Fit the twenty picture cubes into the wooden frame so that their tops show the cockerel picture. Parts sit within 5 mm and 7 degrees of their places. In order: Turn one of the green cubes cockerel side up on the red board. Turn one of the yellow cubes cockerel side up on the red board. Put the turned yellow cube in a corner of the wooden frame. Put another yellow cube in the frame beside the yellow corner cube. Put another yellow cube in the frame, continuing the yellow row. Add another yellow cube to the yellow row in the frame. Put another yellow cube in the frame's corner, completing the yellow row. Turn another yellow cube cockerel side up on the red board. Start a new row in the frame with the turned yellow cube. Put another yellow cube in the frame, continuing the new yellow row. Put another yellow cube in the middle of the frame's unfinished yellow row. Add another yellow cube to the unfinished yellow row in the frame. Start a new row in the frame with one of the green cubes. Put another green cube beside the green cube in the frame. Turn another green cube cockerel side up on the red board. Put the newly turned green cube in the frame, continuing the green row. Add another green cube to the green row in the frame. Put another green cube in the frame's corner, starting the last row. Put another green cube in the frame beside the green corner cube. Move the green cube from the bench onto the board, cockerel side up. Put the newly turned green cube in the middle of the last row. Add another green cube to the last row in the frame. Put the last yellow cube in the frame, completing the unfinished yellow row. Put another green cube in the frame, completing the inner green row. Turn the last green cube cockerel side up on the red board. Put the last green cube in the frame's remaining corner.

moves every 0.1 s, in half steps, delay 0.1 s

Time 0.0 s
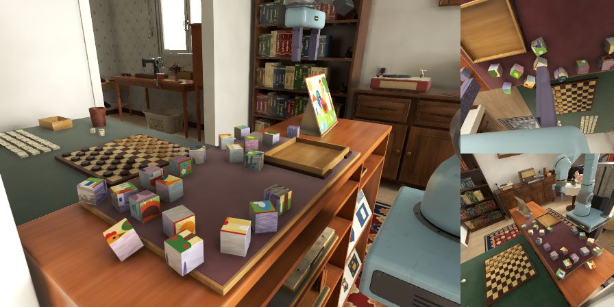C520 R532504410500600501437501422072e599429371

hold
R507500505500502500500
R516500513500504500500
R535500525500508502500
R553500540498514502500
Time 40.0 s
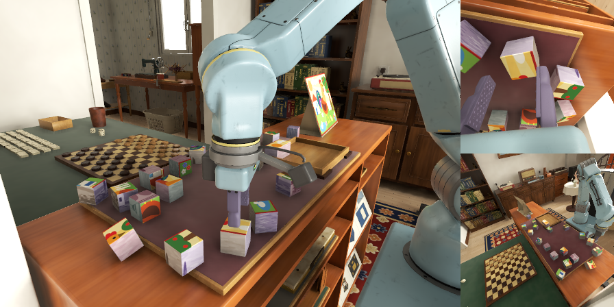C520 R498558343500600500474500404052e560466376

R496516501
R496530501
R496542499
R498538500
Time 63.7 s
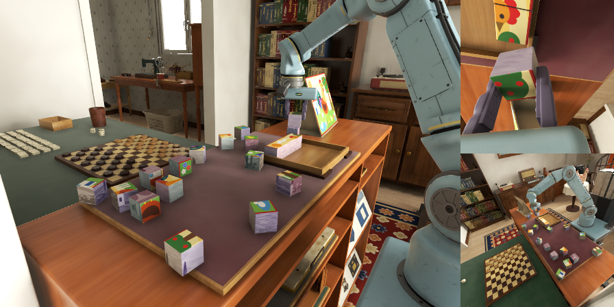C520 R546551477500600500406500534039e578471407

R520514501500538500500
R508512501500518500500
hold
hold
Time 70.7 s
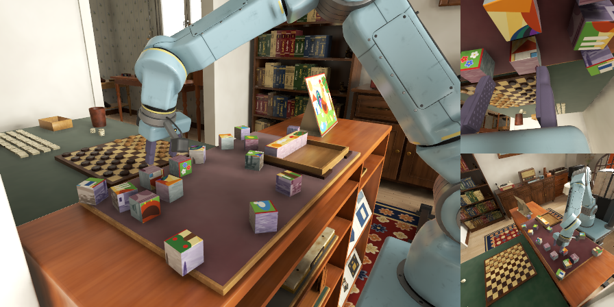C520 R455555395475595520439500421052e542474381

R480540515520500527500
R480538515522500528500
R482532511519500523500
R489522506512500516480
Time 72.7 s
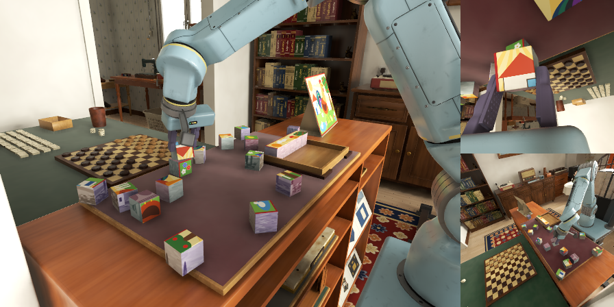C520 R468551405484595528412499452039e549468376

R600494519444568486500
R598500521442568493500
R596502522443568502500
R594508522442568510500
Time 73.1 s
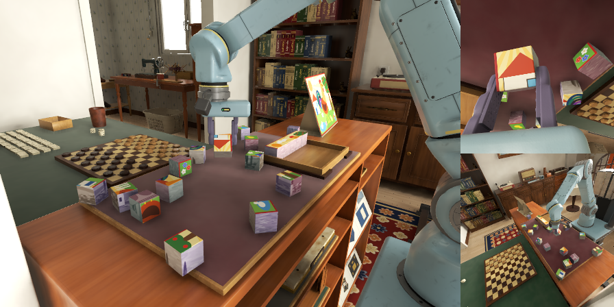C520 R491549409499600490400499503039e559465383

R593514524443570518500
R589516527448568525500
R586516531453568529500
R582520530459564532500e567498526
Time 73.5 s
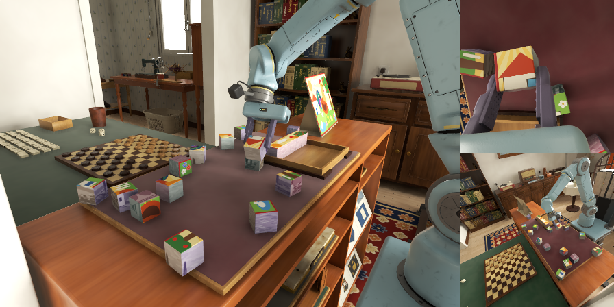C520 R510552414473586457414499552039e573463388

R571524527467556531500
R553530522478542525500
R532532515487526516500
R513528506495512507500
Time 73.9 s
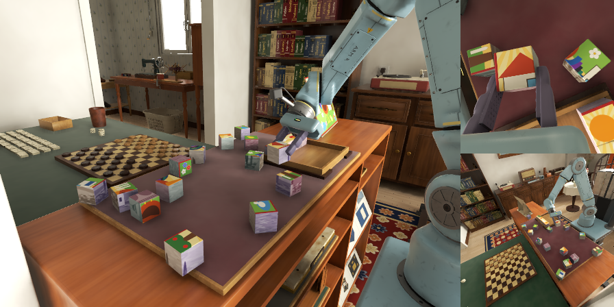C520 R525557419437565457443499582039e585463394

R506520501
hold
R500504500
R500500500
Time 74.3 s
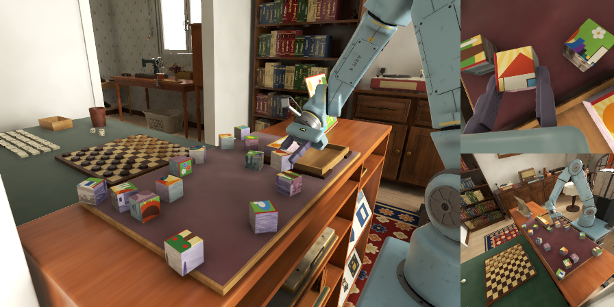C520 R527561420433562459448500585039e586465398

hold
hold
R500504500
R500510500
R500516498
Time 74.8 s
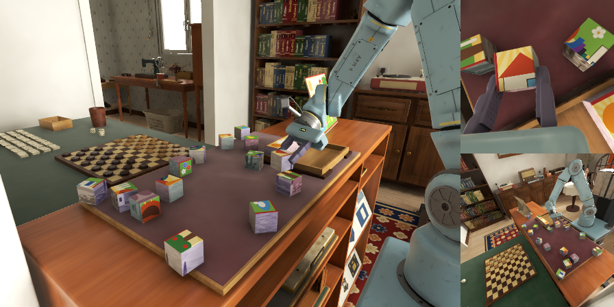C520 R527562420433562459448500585039e586465398

R503520496
R502522498
R500518498
R500512498
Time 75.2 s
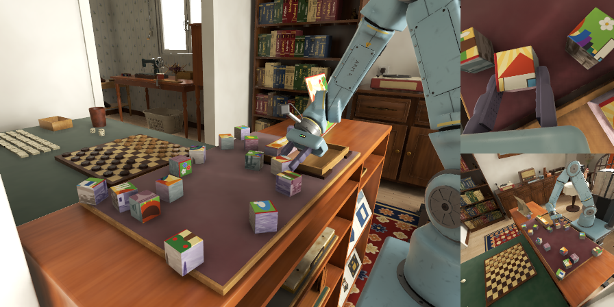C520 R528566420433562459448499585039e585467401

R500506500500500500513
hold
hold
hold
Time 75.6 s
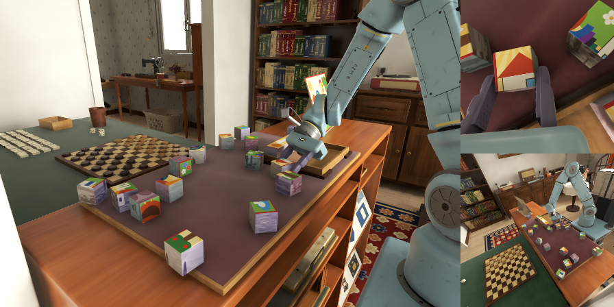C520 R528568420433561459448500585051e585468403

hold
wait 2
R498498502
R497490504
R500482502
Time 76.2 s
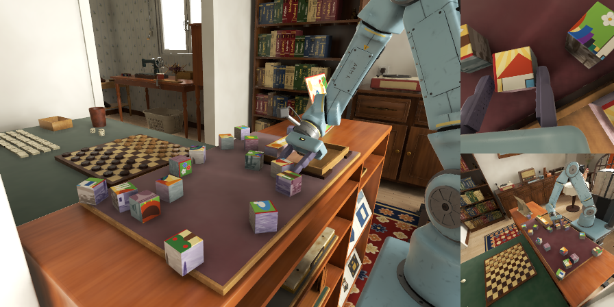C520 R527567420433562459448500585052e585468403

R502466500
R500450500
R500448500
R500456498500494498500
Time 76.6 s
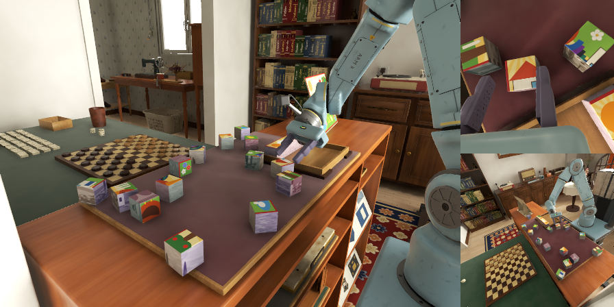C520 R527559420433562459448499585052e586464397

R503472490505466493500
R506488485512434488500
R511498483518416485500
R515502482522406485500
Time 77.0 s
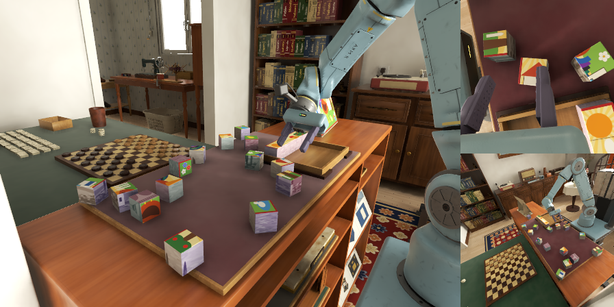C520 R529554418454569444423499563052e585463394

R513502484526404490500
R512504490527408494500
R512502490527412498500
R509502493526412502500
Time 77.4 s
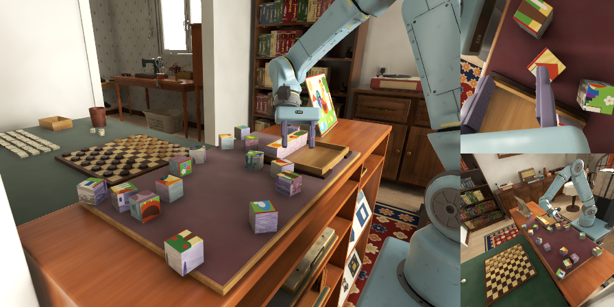C520 R532554415500582443400499499052e579465396

R507502495525412506500e491492480
R507502495523414509500
R507502495520416515500
R503502494518416517500
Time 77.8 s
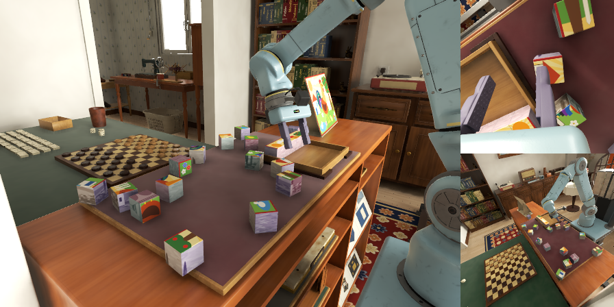C520 R533554414525591468421500438052e576463392

R501502496515416520500
R499502494511418522500
R499502494509418524500
R497502493507418523500
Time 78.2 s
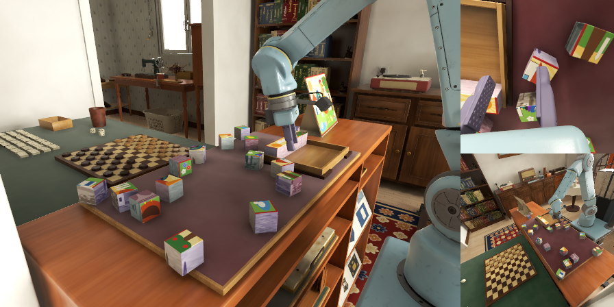C520 R533554413522597493475499403052e579460382

R497504491500420524500
R498504490496424524500
R497508491495434519500
R497514493496450514500
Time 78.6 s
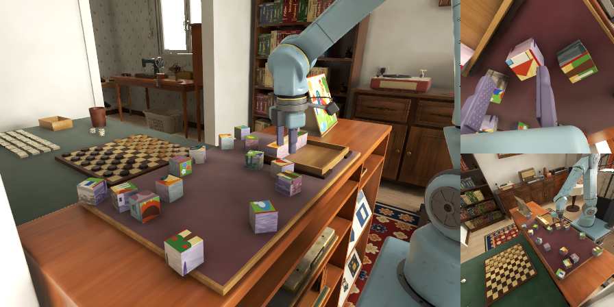C520 R533555411506600502534500406052e584457374

R499516496497468510500
R500512498497486504500
R500508500
R500504500
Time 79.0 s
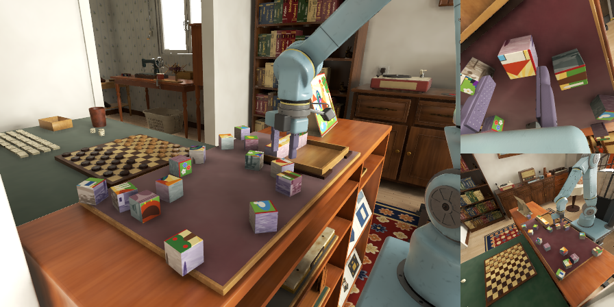C520 R532558410501600500552500415052e585457374

hold
hold
R498508500500500502500
R498518502
R498530502500498500500e497508532
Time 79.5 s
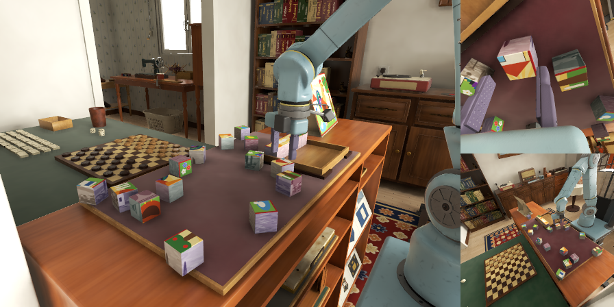C520 R532559410500600500552500415052e585457375

R500538502
R500534500
R500522500500500500480
R500510502
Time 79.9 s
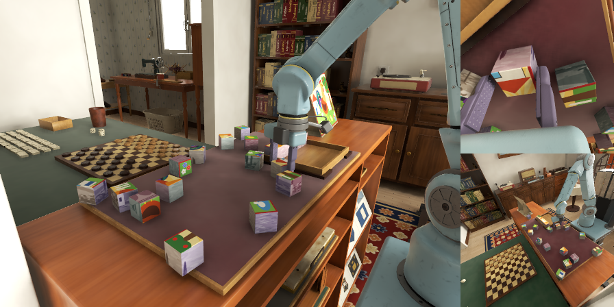C520 R532566411500600500553500415052e584459382

R499504504
R498500502
hold
hold
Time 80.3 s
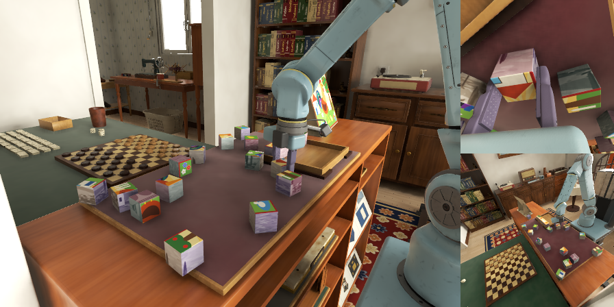C520 R532568411500600500553500415039e583459383

hold
R500500500500500500490
hold
hold
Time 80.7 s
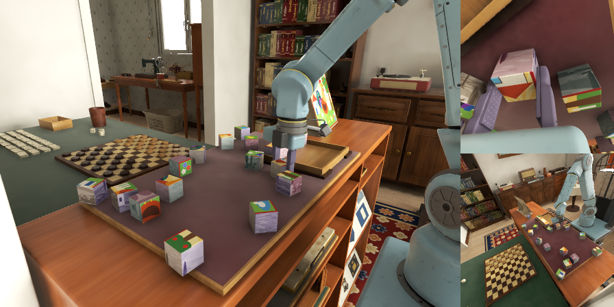C520 R532568411500600500553500415039e583459383

R500492500
R500480500
R500466500
R500454500
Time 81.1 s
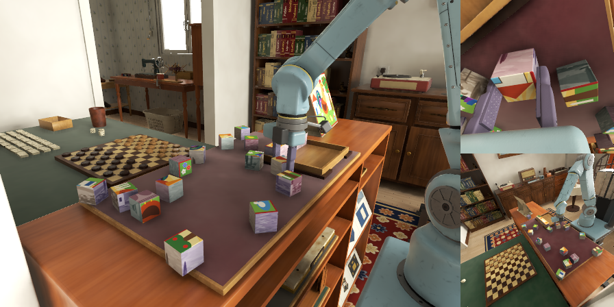C520 R532565411500600500553500415039e584459382

R500450500
R499452504500506500500
R503462523500536500500
R506474543500568500500
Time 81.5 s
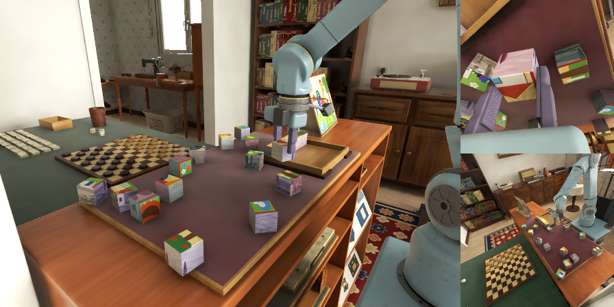C520 R532554412500600500548500412039e586456373

R506484555498586500500
R506488557500594500500
R506494555500590498500
R506498552500584498500
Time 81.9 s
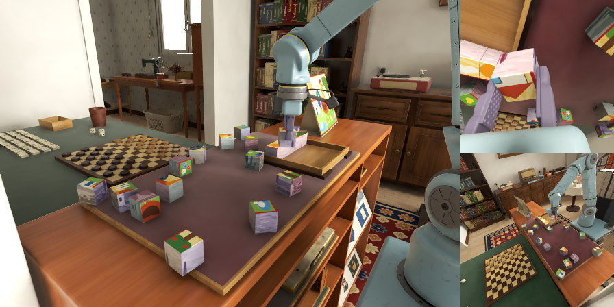C520 R533551424500600500484500401039e586457376

R504506543500568500500
R503510531500550500500
R501512518500530500500
R501510508502512500500
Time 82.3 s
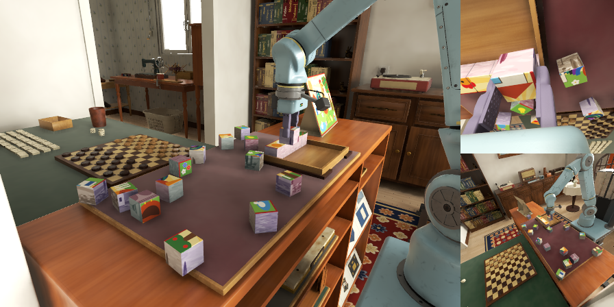C520 R534552432500600500442500419039e584459382

hold
R500502500
R500500500500500500500
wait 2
R500504500
R502510498
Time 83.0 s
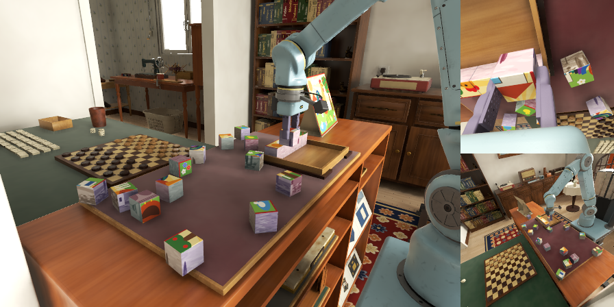C520 R534553433500600500439500421039e584459383

R502524498
R502534498
R500540500e498510528
R498540502
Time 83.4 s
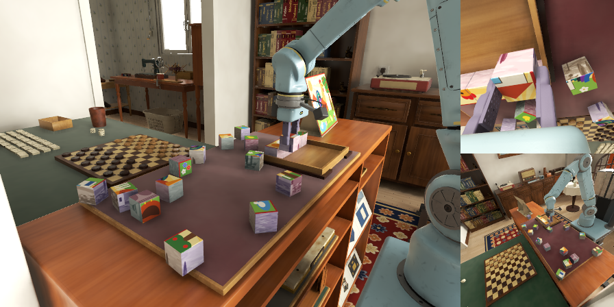C520 R535558432500600500439500421039e583460386

R496532501
R494522501
R496512501
R496506499500502500510
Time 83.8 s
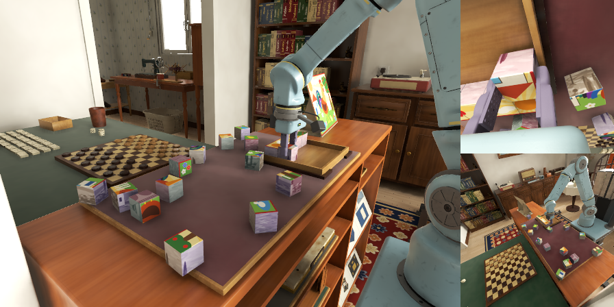C520 R534565433500600500439500421039e581462391

R498502500500500500507
hold
R500500500
hold
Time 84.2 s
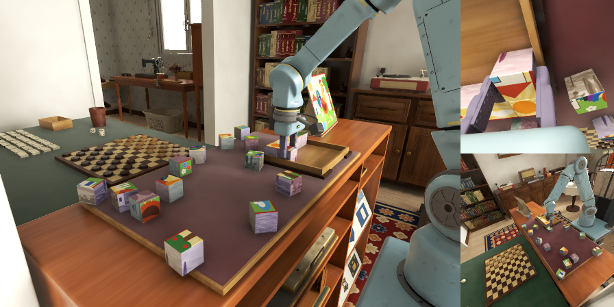C520 R533566433500600500439500421046e581463392

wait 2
R500498498
R498496498
R498490498
R500480500
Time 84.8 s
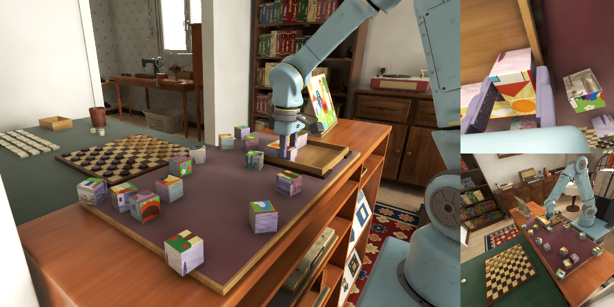C520 R533566432500600500439500421046e581463391

R502464500
R496452501500496500500
R479452503500476500500
R461460506500452500500
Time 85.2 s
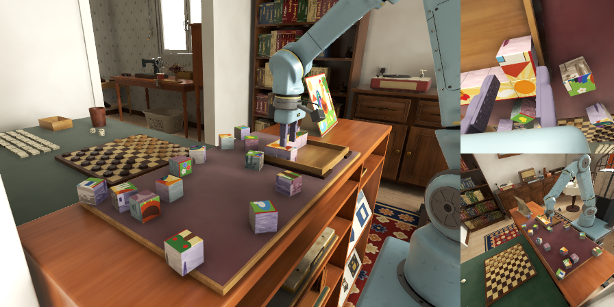C520 R532557433500600500442500419046e583461387

R440472509500430500500
R428484511500414500503
R421492515500408500500
R423494513500408500500
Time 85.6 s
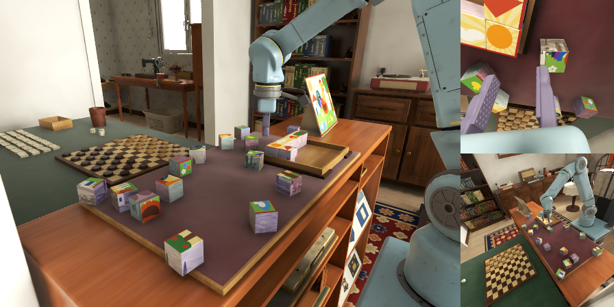C520 R519552435500600500494500400048e580463392

R423496513500406500500
R423500513500408502500e467542558
R425506513500410502500e465546557
R423512513500408502500
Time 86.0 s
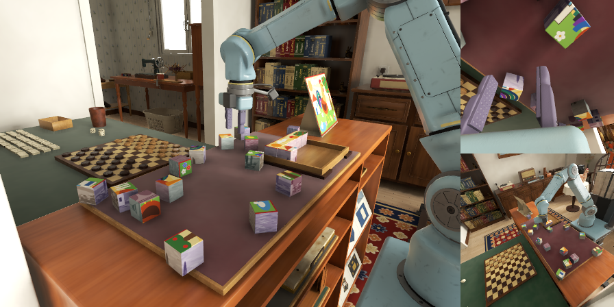C520 R502551438500600500560500420049e572471404

R423514513500408502503
R429514512500414500500
R440518509500428500500
R454522507500446502500
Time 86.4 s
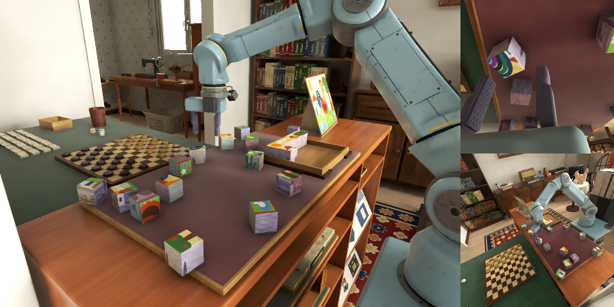C520 R487554440500600500595499469052e561482414

R475520504502468502500
R490516502502486500500
R498508500500496500500
hold
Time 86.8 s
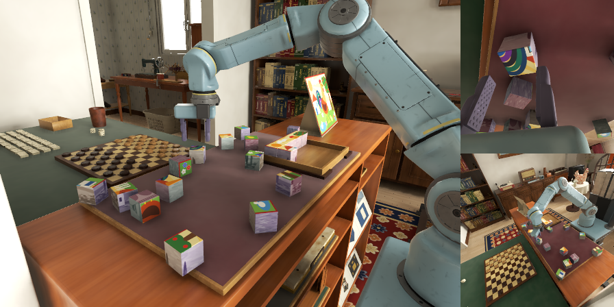C520 R480558441500600500600500497052e556487417

R500500500
hold
R500502500
R500508500
R500518502
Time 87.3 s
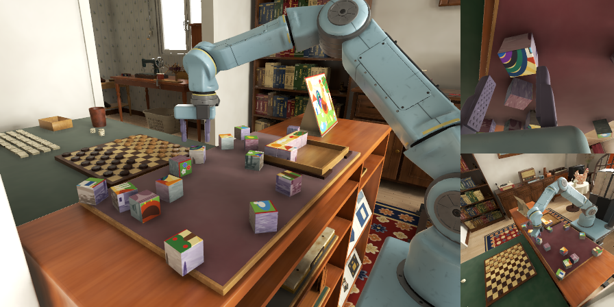C520 R480558441500600500600500496052e556488417

R500532502
R500540502
R500534500
R500524498500500500480
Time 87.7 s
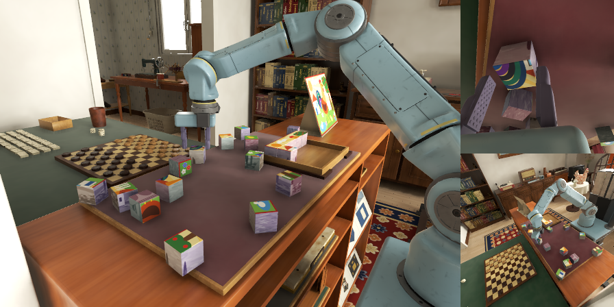C520 R480565441500600500600500496052e555490419

R498512500
R496504501
hold
R498500500
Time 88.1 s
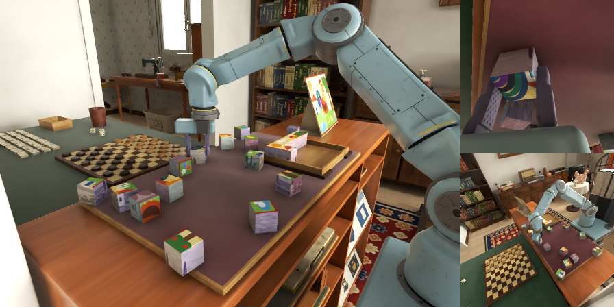C520 R480568441500600500600500496039e554491420

hold
R500500500500500500490
R500498500
R500490500
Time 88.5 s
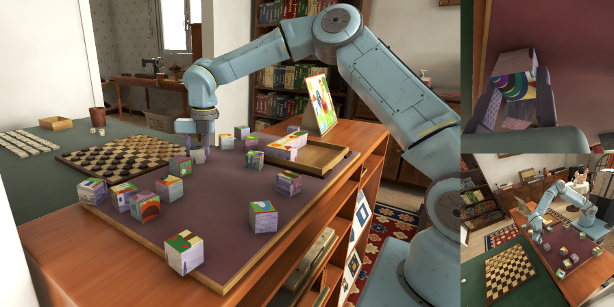C520 R480568441500600500600500496039e554491420

R500478500
R500460500
R502446500500502500500
R520444499500520500500e524472487
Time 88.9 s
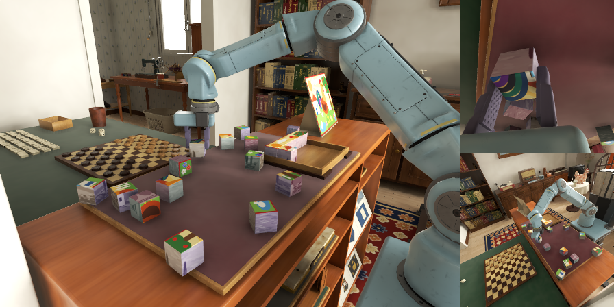C520 R480561441500600500600500496039e555490419

R542452500500542500500
R568464504500566500500
R583474502500584500500
R590480503500592498500
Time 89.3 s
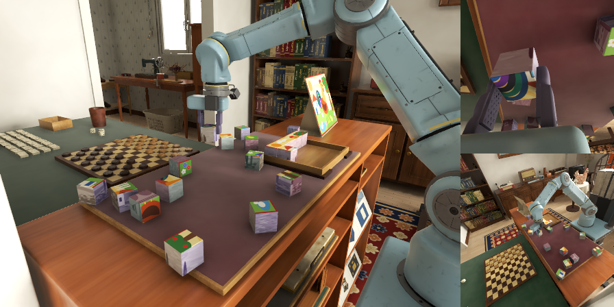C520 R491552442500600500591500458039e563481414

R589484501498590498500
R591488501498590500500
R592490504500592500500
R590498503500592498500
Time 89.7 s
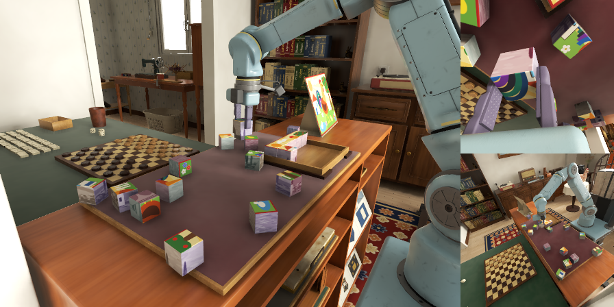C520 R511549442500600500543500410039e575470404

R590504503500592498500
R590506503500592500500
R587506501498588500500e532480462
R575512501498576498500
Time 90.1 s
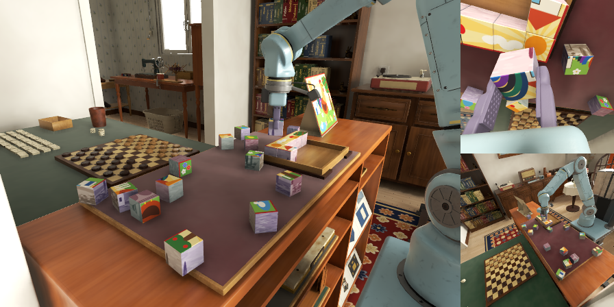C520 R531549443499600500475500403039e583463393

R558516503500560498500
R534516501500536500500
R518514501500516500500
hold
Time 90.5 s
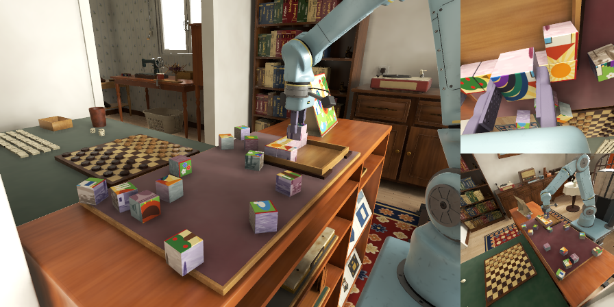C520 R542553443500600500440500420039e587461389

hold
R500500500500500500500
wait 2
R500504500
R500510500
R502520500
